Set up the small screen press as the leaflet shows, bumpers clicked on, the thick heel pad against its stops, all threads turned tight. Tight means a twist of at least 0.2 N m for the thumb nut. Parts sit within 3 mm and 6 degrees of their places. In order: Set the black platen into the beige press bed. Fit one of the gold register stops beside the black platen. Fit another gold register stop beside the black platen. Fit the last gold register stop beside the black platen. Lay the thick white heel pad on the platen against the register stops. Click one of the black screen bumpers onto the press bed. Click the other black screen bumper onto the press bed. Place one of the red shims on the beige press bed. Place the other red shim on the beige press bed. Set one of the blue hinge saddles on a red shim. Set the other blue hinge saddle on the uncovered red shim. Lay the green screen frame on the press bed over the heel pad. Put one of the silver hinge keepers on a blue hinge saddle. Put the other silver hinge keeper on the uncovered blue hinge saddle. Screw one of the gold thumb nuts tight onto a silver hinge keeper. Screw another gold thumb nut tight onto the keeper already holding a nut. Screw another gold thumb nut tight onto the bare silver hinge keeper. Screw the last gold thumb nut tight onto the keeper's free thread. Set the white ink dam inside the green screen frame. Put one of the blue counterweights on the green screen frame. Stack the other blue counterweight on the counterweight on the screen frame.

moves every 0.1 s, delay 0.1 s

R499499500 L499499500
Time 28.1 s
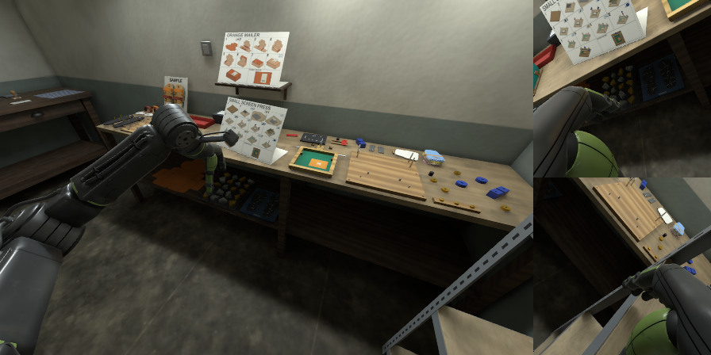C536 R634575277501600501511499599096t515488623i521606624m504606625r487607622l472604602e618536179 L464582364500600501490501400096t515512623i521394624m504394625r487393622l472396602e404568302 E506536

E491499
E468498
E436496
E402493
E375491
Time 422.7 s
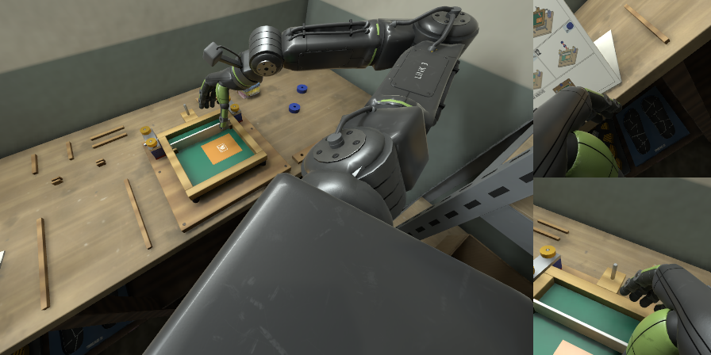C558 R465584357464590477438495578082t515498624i521594625m504595625r487594622l472590609e574539344 L388600198500600500554500416096t515512623i521394624m504394625r487393622l472396602e440593129 E443557

R531490528503519494500t500512500i500488500m500488500r500489500
R538501535503522493500t500505500i500495500m500494500r500496500l500495500
R541509538502523493500t500504500i500496500m500495500r500496500
R540512539502523493500t500503500m500499500
R540512539501523492500t500510500i500495500m500498500
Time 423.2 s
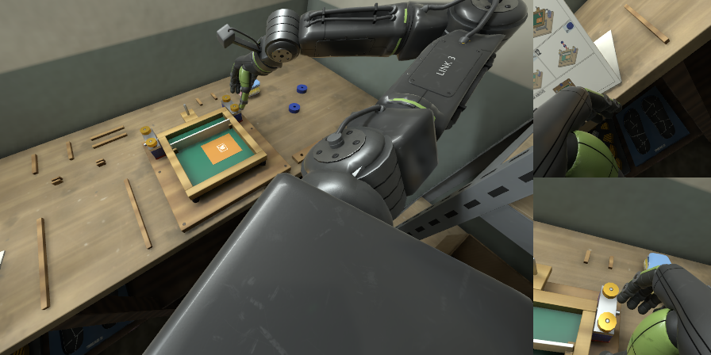C558 R483584375468595493470497595057t515510625i521582625m504583625r487584622l472584609e580533337 L388600198500600500554500416096t515512623i521394624m504394625r487393622l472396602e440593129 E443557

R540511539501523492500t500503500i500498500m500499500e501498498
R540511539500523492500t500499500i500501500e499500501
R540511539500523492500e497503504
R540512539499523492500
R539512539498523492500
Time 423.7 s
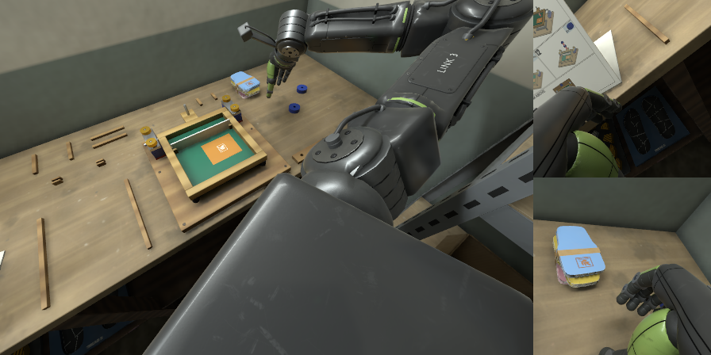C558 R506590396481598504512498599053t515513625i521581625m504582625r488582622l472584609e581531336 L388600198500600500554500416096t515512623i521394624m504394625r487393622l472396602e440593129 E443557

R539511540498523492500
R539511540497522493500
R538511539497522494500
R536512536497521494500
R529512529497518495500
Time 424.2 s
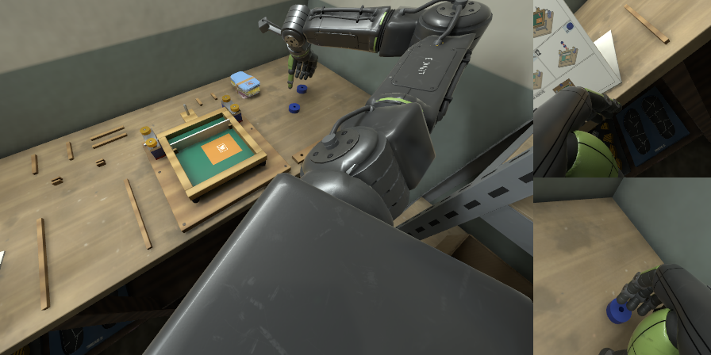C558 R528597417495600503551500586054t515513625i521581625m504582625r488582622l472584609e575536342 L388600198500600500554500416096t515512623i521394624m504394625r487393622l472396602e440593129 E443557

R518513519498513496500
R508510509499507497500
R501504503
hold
R499499499500500500500
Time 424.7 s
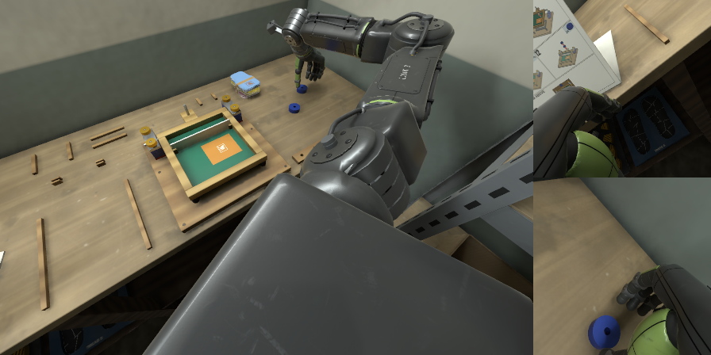C558 R535602424500600500565499576054t515513625i521581625m504582625r488582622l472584609e569543347 L388600198500600500554500416096t515512623i521394624m504394625r487393622l472396602e440593129 E443557

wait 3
R499498500
hold
hold
R498498499
hold
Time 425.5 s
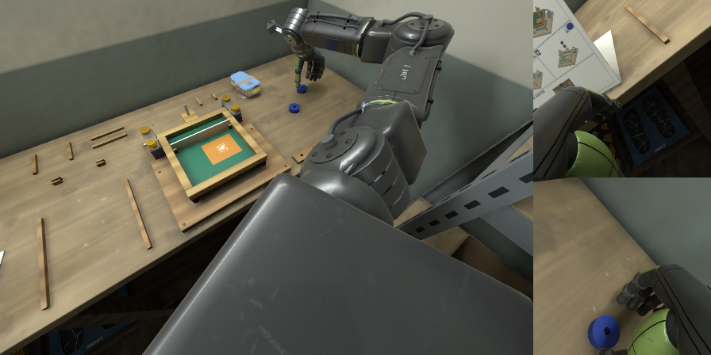C558 R535602424500600500565500576054t515513625i521581625m504582625r488582622l472584609e569543347 L388600198500600500554500416096t515512623i521394624m504394625r487393622l472396602e440593129 E443557

R499499500
R499500500
R499506499
R499513499
R498516499
R498515499
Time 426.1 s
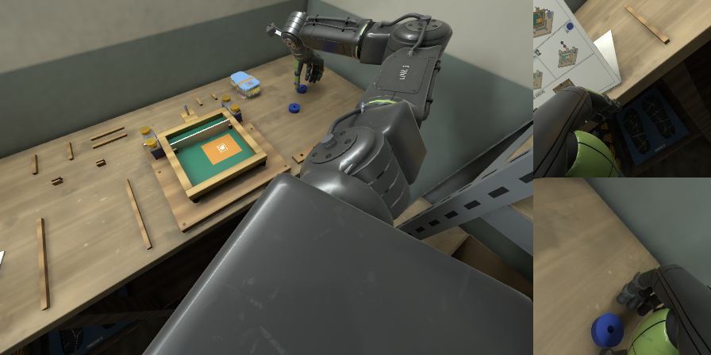C558 R535604424500600500565500576054t515513625i521581625m504582625r488582622l472584609e569544347 L388600198500600500554500416096t515512623i521394624m504394625r487393622l472396602e440593129 E443557

R499509500
hold
hold
Rt500506500i500494500m500494500r500494500l500494500
Rt500511500i500488500m500488500r500488500l500488500
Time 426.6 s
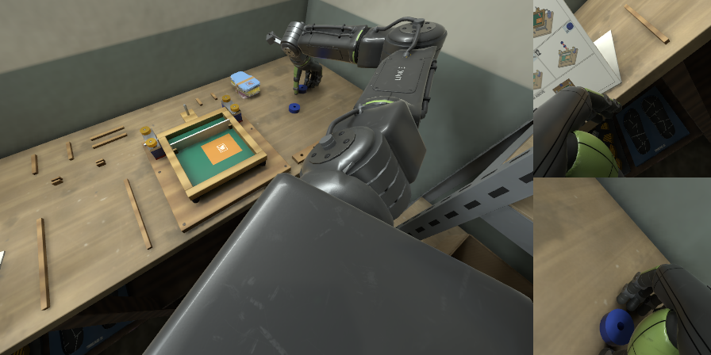C558 R535609424500600500565500576053t515513625i521581625m504581625r488582622l472584609e568545348 L388600198500600500554500416096t515512623i521394624m504394625r487393622l472396602e440593129 E443557

Rt500502500i500499500m500499500r500494500l500495500
Rt500508499i500496500m500499500r500495499l500495500
Rt501515497i500493499m500497499r500497499l500497500
Rt501518496i500489498m500493499r500497500
R499499499m500495499r500497500l501498500
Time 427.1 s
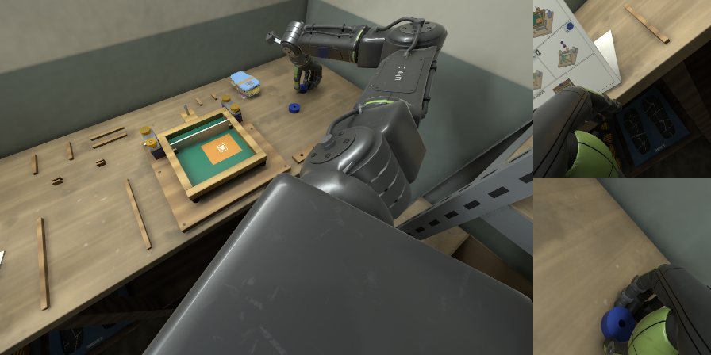C558 R535609424500600500565500576032t515526624i521572625m504573625r488571621l472573609e568545348 L388600198500600500554500416096t515512623i521394624m504394625r487393622l472396602e440593129 E443557

Rt501513497i500490498m500494499r500496500l501497500
hold
Rt501513497l500497500
Rt501514497
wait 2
R499490500
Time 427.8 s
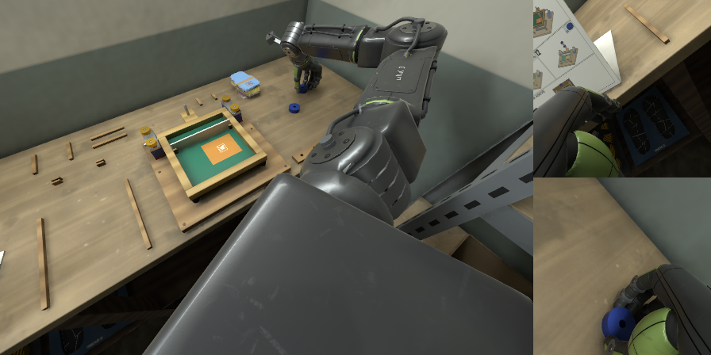C558 R535609424500600500565500576031t515526624i521571625m504572625r488567621l473568609e568545348 L388600198500600500554500416096t515512623i521394624m504394625r487393622l472396602e440593129 E443557

R497479499501499500500
R488468494501492500500
R477464487500484500500t501512497r500499500
R463470478500478500500i499492499
R453481473500474500500t501511498
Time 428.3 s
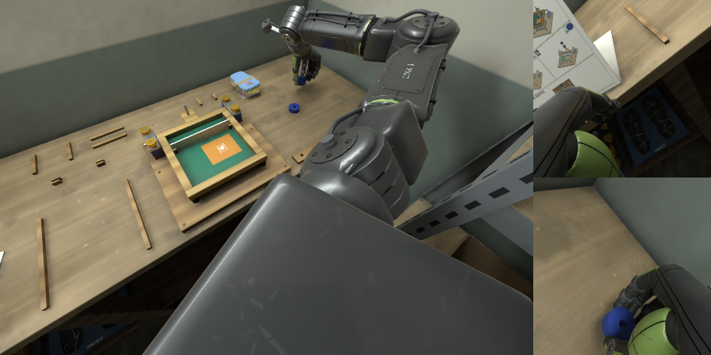C558 R530597421500600501556499583031t515526624i522571625m504572625r488566621l473568609e570541346 L388600197500600500554500416096t515512623i521394624m504394625r487393622l472396602e440593129 E443557

R447487471499471500500
R447488471499471500500t500510498i499493499
R447488470499472500500t500508498i500495499m501496499
R447488470500472501500t500506499i500496499m501497500
R448488470500472501500t500504499i500497499
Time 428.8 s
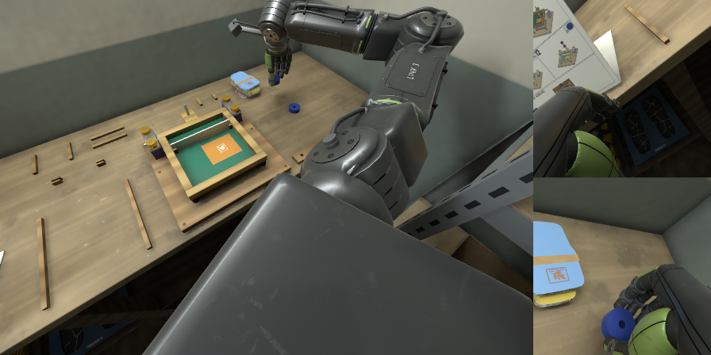C558 R503590406501600501508499600031t515525624i521571626m504572625r488566621l473568609e570542346 L388600198500600500554500416096t515512623i521394624m504394625r487393622l472396602e440593129 E443557

R448488470500471500500t500503499m500498499
R447488471499471500500t500502499i499498499m500498499
R447489471499472500500t501504499
R448488471500472500500t501509498i500496499m500497499
R448488470500472501500t501514497i500494499m500496499e466517512
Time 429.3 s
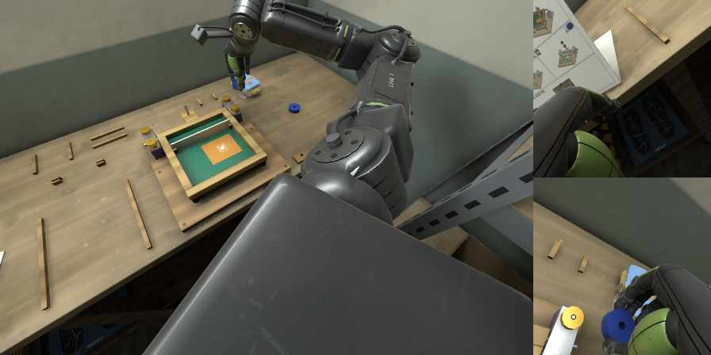C558 R476584390500600500457500590033t515524624i521571625m504572625r488566621l473568609e560551352 L388600198500600500554500416096t515512623i521394624m504394625r487393622l472396602e440593129 E443557

R448488471500472501500t501517496i500492499m500495499e463514511
R449489471500472500500i499491499
R452493472500473500500m500493498l500499500
R456497475500476501500t501513497
R471507483500484501500t500510498i500493498m501494498
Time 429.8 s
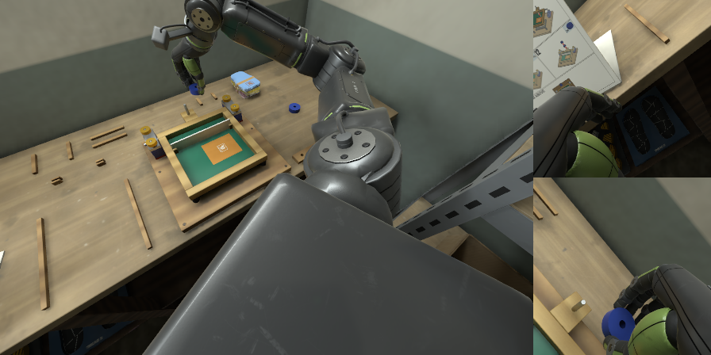C558 R449579375501600501418500557030t516526624i521571626m504572626r488566621l473568609e539560358 L388600198500600500554500416096t515512623i521394624m504394625r487393622l472396602e440593129 E443557

R488514492500493500500t500507499i500495499m501495499
R498511498t500505499i500496499m501496499
Rt500505499i500498499m500497499
R501499500500500501500t500504499m500498499
Rt500503499i500499500
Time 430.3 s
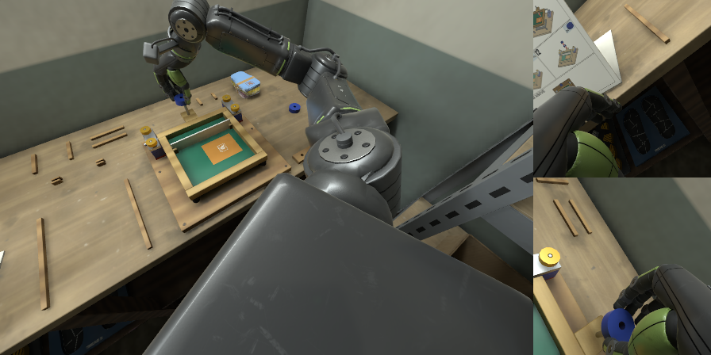C558 R441583370500600501410500544032t515524624i521570625m504572626r488566621l472567609e533563358 L388600198500600500554500416096t515512623i521394624m504394625r487393622l472396602e440593129 E443557

Rt500507499i500497500m500497499
Rt501511497i499495499m500496499
Rt501514497i499493499m500495499
R501499500t501512497
R502499500r500499500
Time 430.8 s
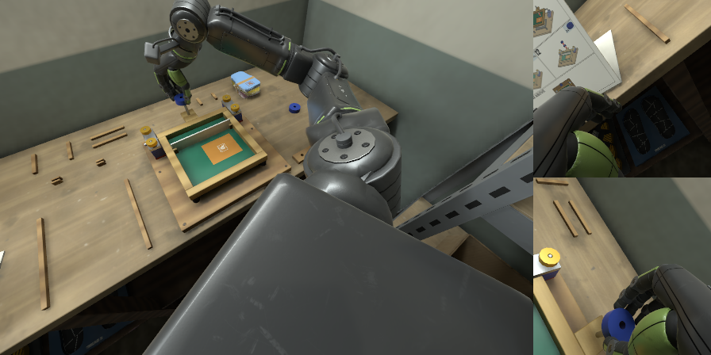C558 R441583370500600501410499544031t515525624i521571625m504572625r488566621l472567609e534563358 L388600198500600500554500416096t515512623i521394624m504394625r487393622l472396602e440593129 E443557

Rt500509498i500494498
Rt500507499i500495499
Rt500506499i500496499m501496499
hold
R500500499501500499500t500506499i500497500
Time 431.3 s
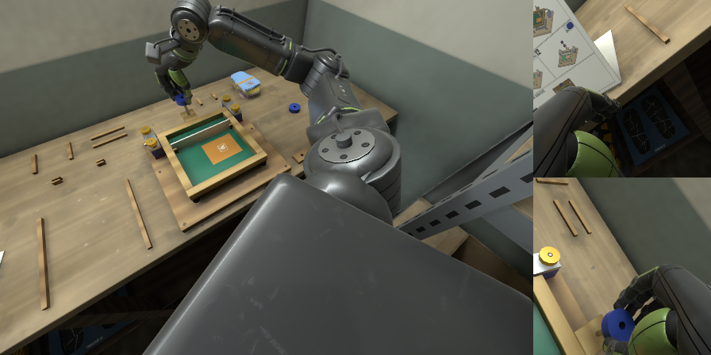C558 R441583370500600501410499544031t515525624i521570625m504572626r488565621l472567609e534563358 L388600198500600500554500416096t515512623i521394624m504394625r487393622l472396602e440593129 E443557

R500500498502500498500t500505499i500498500m500497499
R500501497503500498500
R500501497504500498500t500504499
R501502498t500503499i500498499m500498499
R501503499502500499500
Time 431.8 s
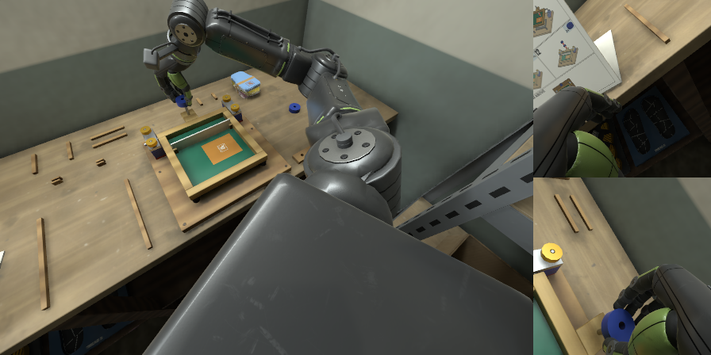C558 R441584370503600505410500544032t515524624i521570626m504572626r488565621l472567609e533563358 L388600198500600500554500416096t515512623i521394624m504394625r487393622l472396602e440593129 E443557

R501504500t500505499
R500504500t501510498i499497499m500497499
R500504500t501515497i499494499m500495499
R500504500t501518496i499492499m500494499
R501504500t501516496
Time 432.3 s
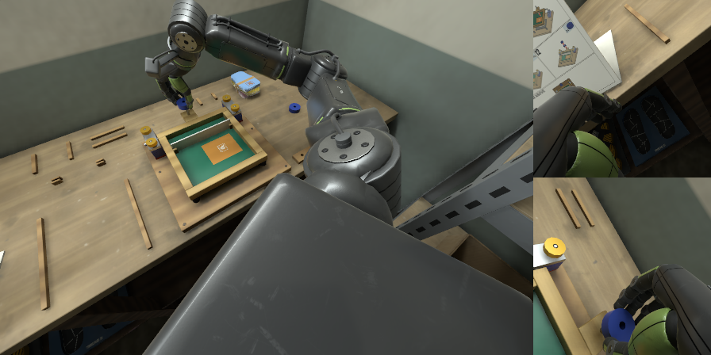C558 R441586370503600507410500544031t515525624i521570625m504572625r488565621l472567609e533564358 L388600198500600500554500416096t515512623i521394624m504394625r487393622l472396602e440593129 E443557

R501504500t501513497m501493498
R500504500t500509498i500493499m501494498
R500504499t500506499i500495499m501495498
R500504499t500505499i500496499
R500504500t500504499i500498499m500497499
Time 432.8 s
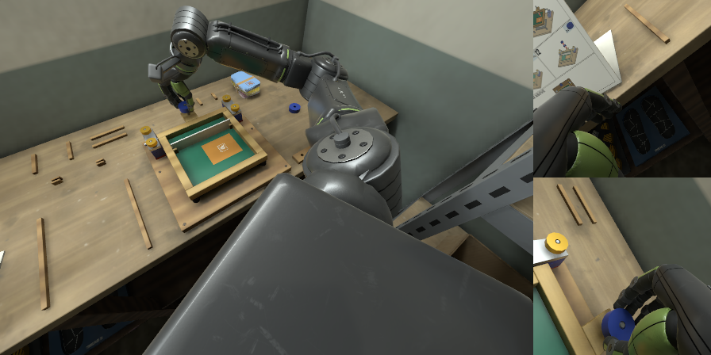C558 R441589370503600507410500544031t515525624i521570626m504572626r488565621l472567609e534564357 L388600198500600500554500416096t515512623i521394624m504394625r487393622l472396602e440593129 E443557

R500504500t500503499
R501504500i500499500
R501503500t500506499i500498500
R500504500t500510498i499496499m500496499
R500504500t501512498i499495499
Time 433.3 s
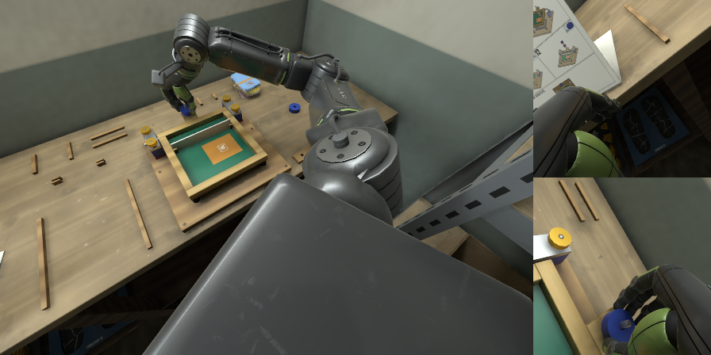C558 R441592370503600507410500544032t515524624i521570625m504572625r488565621l472567609e535565357 L388600198500600500554500416096t515512623i521394624m504394625r487393622l472396602e440593129 E443557

R500504499t500511498l500499500
R501502499t500509498
Rt500507499i500496500
R500499500t500505499i500497500
Rt500503499i500498499m501497499
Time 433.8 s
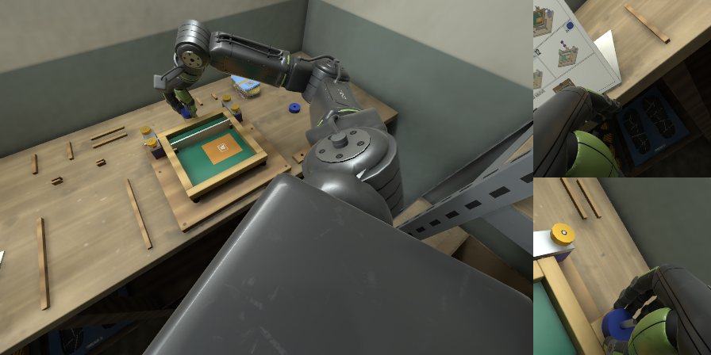C558 R441594370503600507410500544031t515525624i521570626m504572626r488565621l472567609e535566357 L388600198500600500554500416096t515512623i521394624m504394625r487393622l472396602e440593129 E443557

Rt500503499
Rt500502500i500499500m500499500
Rt500501500i500500501m499500500
R501494500t500497500i500504500m499504500r500504500l500504500
R500486500t500494500i500506500m500506500r500507500l500507500
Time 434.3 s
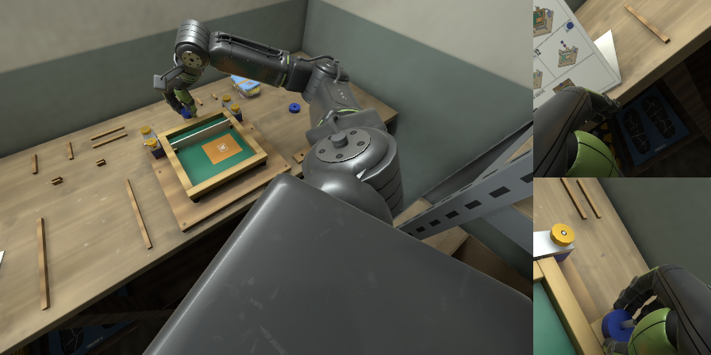C558 R441594370503600507410500544033t515524625i521571626m504572626r488565621l472567609e535566357 L388600198500600500554500416096t515512623i521394624m504394625r487393622l472396602e440593129 E443557

R505474502500498501500t500488500i500511500m500511500r500514500l500516500
R514465504499494500500t500491500i500507500m501505500r500512500
R530468508499489500500i500505500m500503500r500509500
R546485513499484500500i500501500l500503500
R557499516498481501500l500501500
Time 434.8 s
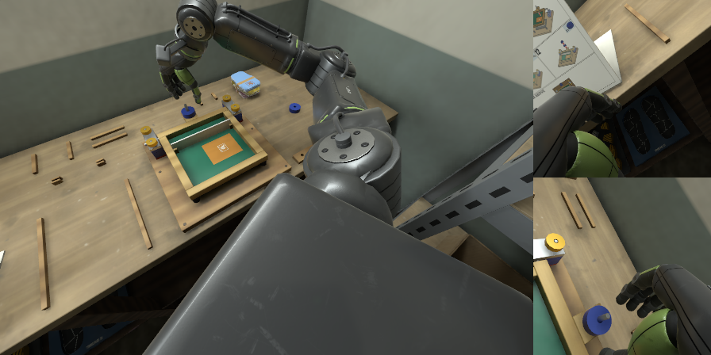C558 R448581371503600506407500536054t515513624i521581626m504581626r488580621l472583609e540560357 L388600198500600500554500416096t515512623i521394624m504394625r487393622l472396602e440593129 E443557

R559505517498480501500
R558505517498480500500
R558505517499479500500
R557506517499479500500
R557506517498480500500e521480484
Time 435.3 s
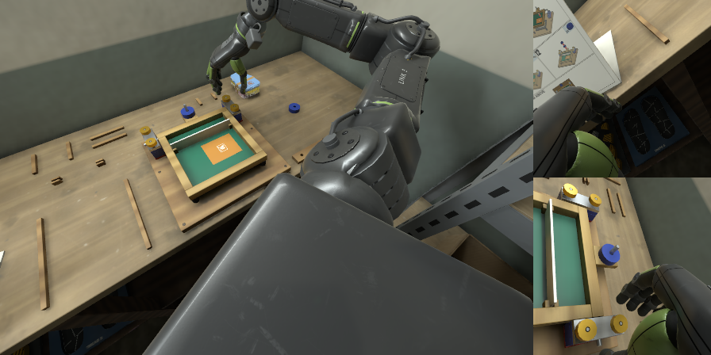C558 R478583380500600505400500500055t515512624i521581626m504582626r488581621l472584609e568544348 L388600198500600500554500416096t515512623i521394624m504394625r487393622l472396602e440593129 E443557

R558506517498479500500
R557506517499479500500
R557507517499479499500
R557507516498479498500
R549515514498481499500
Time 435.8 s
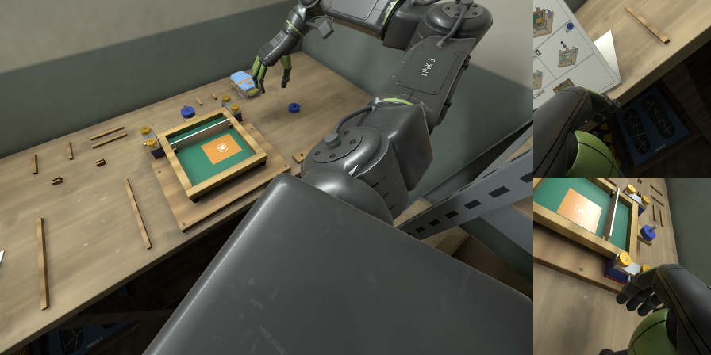C558 R509586390499600503407500464055t515512624i521581626m504582626r488581621l472584609e575537342 L388600198500600500554500416096t515512623i521394624m504394625r487393622l472396602e440593129 E443557

R537529511499485499500
R523535506500490498500
R509529502
R501518500
R499508499
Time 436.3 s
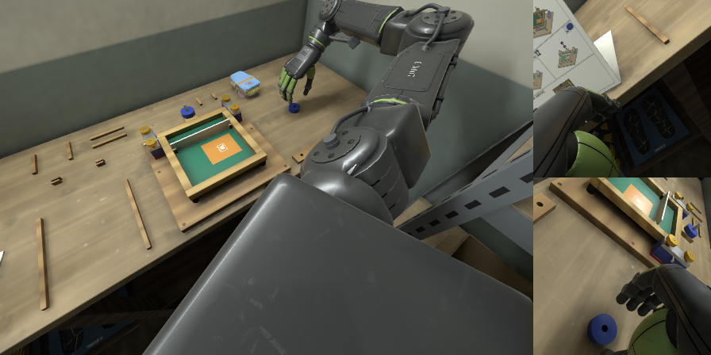C558 R527599395500600501417500444055t515512624i521581626m504582626r488581621l472584609e573540344 L388600197500600500554500416096t515512623i521394624m504394625r487393622l472396602e440593129 E443557

hold
hold
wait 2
R498499500
R497499500
hold
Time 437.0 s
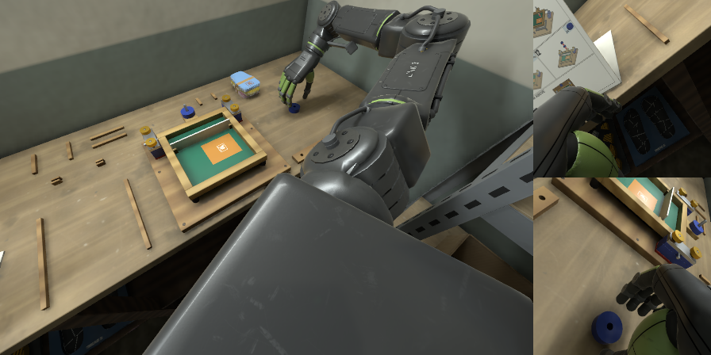C558 R527602395500600501417501444055t515512624i521581626m504582626r488581621l472584609e572540345 L388600198500600500554500416096t515512623i521394624m504394625r487393622l472396602e440593129 E443557

hold
hold
R498505498
R497512497500499501500
R497516498
R498515499
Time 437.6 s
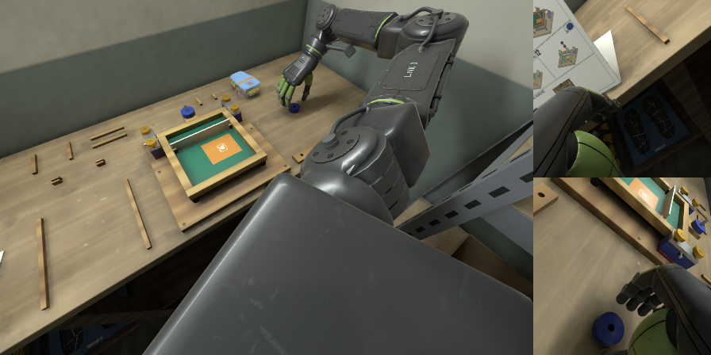C558 R526604394500600501418501443055t515512624i521581626m504582626r488581621l472584609e572541345 L388600198500600500554500416096t515512623i521394624m504394625r487393622l472396602e440593129 E443557

R499509500
R499503500
hold
Rt500506500i500494500m500493500r500494500l500495500
Rt500512500i500488500m500488500r500489500l500489500
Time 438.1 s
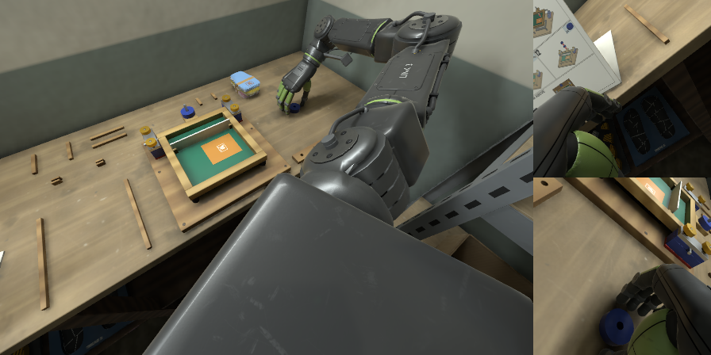C558 R526609394499600501418500443055t515512624i521581626m504582626r488581621l472584609e571542345 L388600198500600500554500416096t515512623i521394624m504394625r487393622l472396602e440593129 E443557

Rt500503500i500499500m500499500r500494500l500494500
Rt500509499i500496499m500498499r500494500l500494500
Rt501515497i500493498m501496498
Rt501519496i500489498m501493498
Rr500497500l500497500
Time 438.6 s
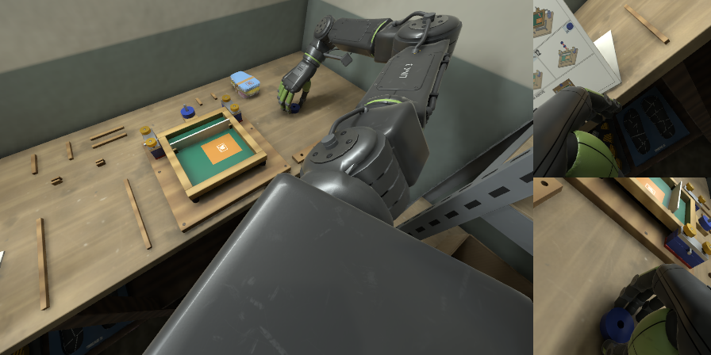C558 R526609394499600501418500443034t515524624i521573625m504573625r488571621l472573610e571542345 L388600198500600500554500416096t515512623i521394624m504394625r487393622l472396602e440593129 E443557

Ri499490498m500495499r500497500l500497500
Rm500494499l500497500
Rr500498500
hold
hold
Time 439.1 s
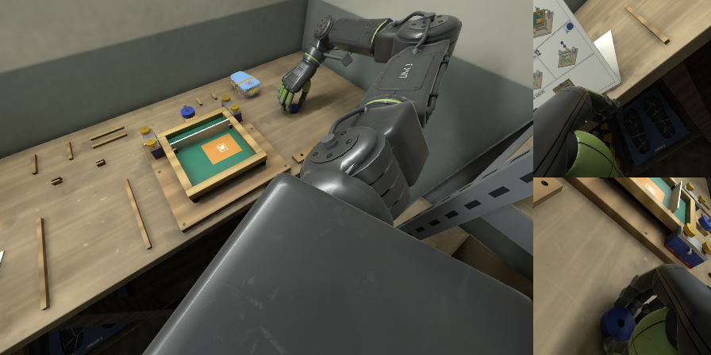C558 R526609394499600501418500443032t515525624i521572625m504572625r488567621l472569610e571542345 L388600198500600500554500416096t515512623i521394624m504394625r487393622l472396602e440593129 E443557

R499488499
R498476499
R491461498
R481453495
R463461489
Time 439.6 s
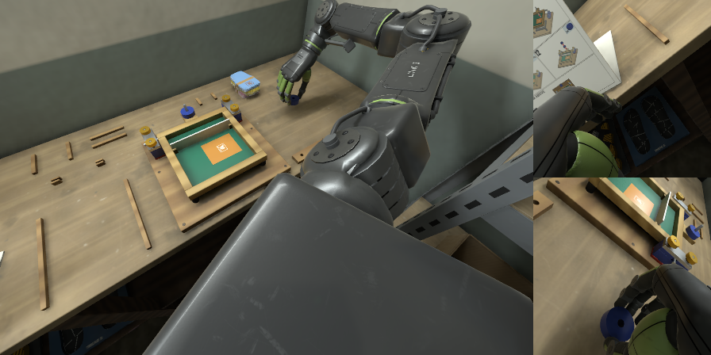C558 R523597394499600501418500443032t515525624i521572625m504572625r488566621l472569610e572540344 L388600198500600500554500416096t515512623i521394624m504394625r487393622l472396602e440593129 E443557

R447475484
R439485482499500499500
R437488483
R437489483
R437488482
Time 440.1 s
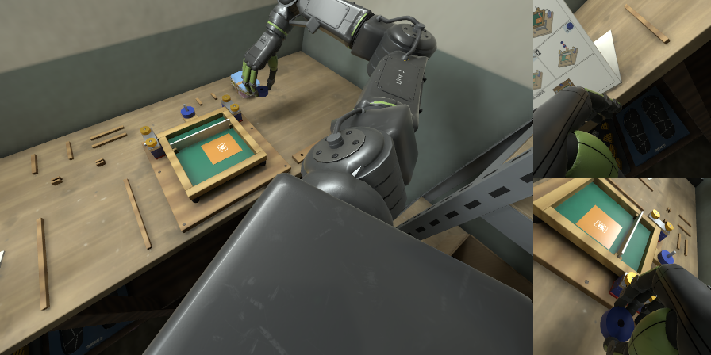C558 R495586385500600500418501443032t515525624i521572625m504572625r488566621l472569610e565547349 L388600198500600500554500416096t515512623i521394624m504394625r487393622l472396602e440593129 E443557

R437488481
R438488482e455515514
R438488482e451510512
R438488482e451507508
R440491483
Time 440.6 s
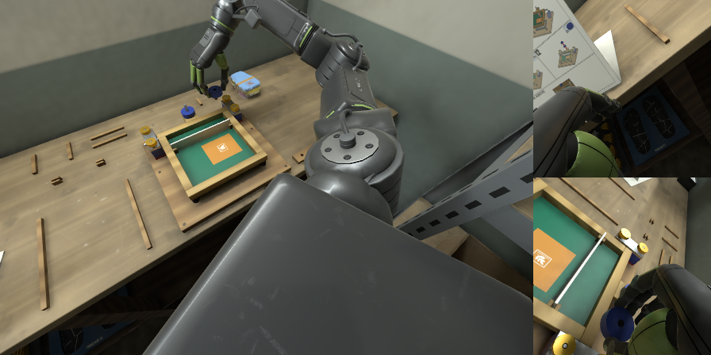C558 R462580376500600500418500443032t515525624i521572625m504572625r488566621l472569610e542557357 L388600198500600500554500416096t515512623i521394624m504394625r487393622l472396602e440593129 E443557

R445496484501501501500
R464506489
R484514495
R496511498
hold
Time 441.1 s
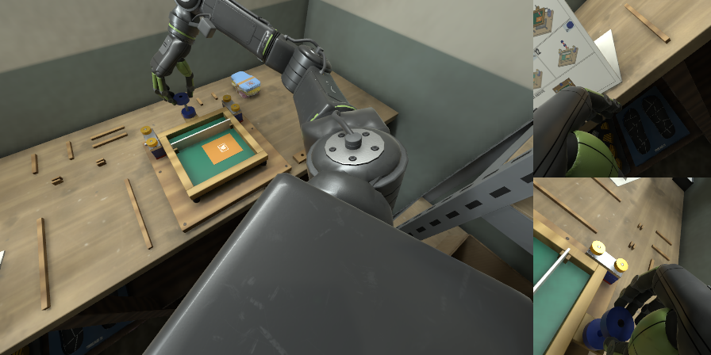C558 R442583370500600501417501444032t515525624i521572625m504572625r488566621l472569610e524560358 L388600198500600500554500416096t515512623i521394624m504394625r487393622l472396602e441593129 E443557

R501499500
hold
R501499500
R502500500
R503501501
R503501501500500501500
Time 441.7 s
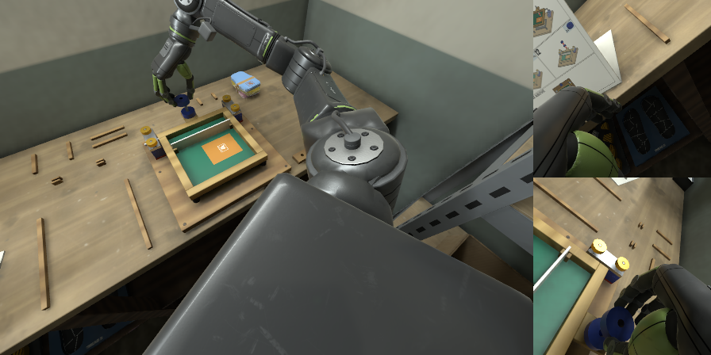C558 R442583370500600501417500444032t515525624i521572625m504572625r488566621l472569610e524560358 L388600198500600500554500416096t515512623i521394624m504394625r487393622l472396602e440593129 E443557

R502501501
R501502500501500501500t502514497
R501503500
R501504500
R500504500
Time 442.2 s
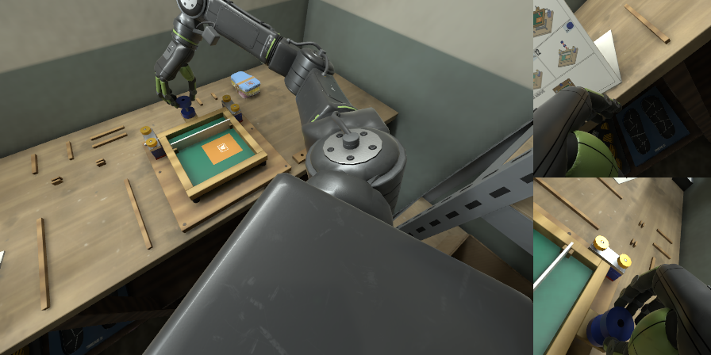C558 R442585371498600502417500444032t515525624i521572625m504572625r488566621l472569610e526561358 L388600198500600500554500416096t515512623i521394624m504394625r487393622l472396602e440593129 E443557

R500504499
R501503499
R501503500
R501503500
R500504499
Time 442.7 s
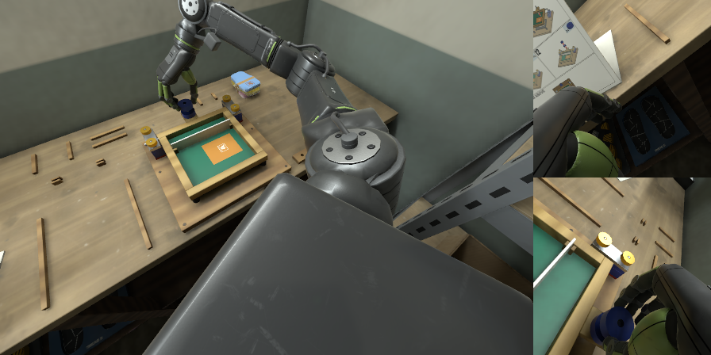C558 R442588371498600502417500444032t516525624i521572625m504572625r488566621l472569610e526562358 L388600198500600500554500416096t515512623i521394624m504394625r487393622l472396602e440593129 E443557

R500504499
R500504500
R500503500
hold
hold
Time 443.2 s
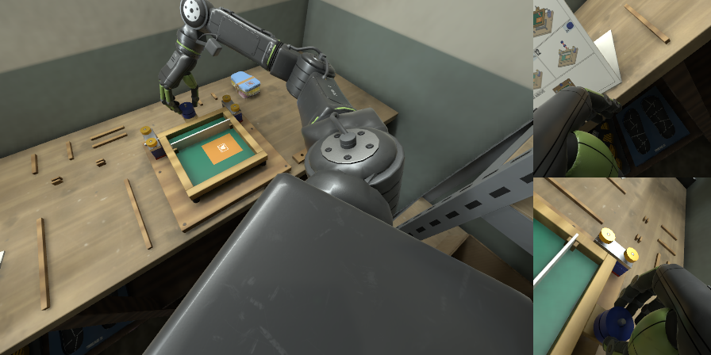C558 R442590371498600502417500444032t516525624i521572625m504572625r488566621l472569610e526563358 L388600198500600500554500416096t515512623i521394624m504394625r487393622l472396602e440593129 E443557

R501499499
hold
Rt500511497i500493499m500496499
Rt500504500i500498500m500499500
Rt500499500i500501500m500501500r500501500l500501500
Rt500497500i500503500m500503500r500503500l500503500
Rr500503500
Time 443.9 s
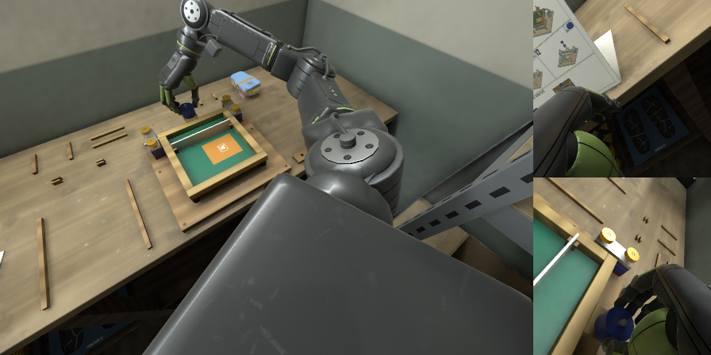C558 R442591371498600502417500444034t515524624i521573625m504573625r488566621l472569610e527563358 L388600198500600500554500416096t515512623i521394624m504394625r487393622l472396602e440593129 E443557

hold
R500498500t500493500i500504500m500504500r500510500l500511500
R500492500t500491500i500505500m500505500r500512500
R501485499l501509499
R507475497
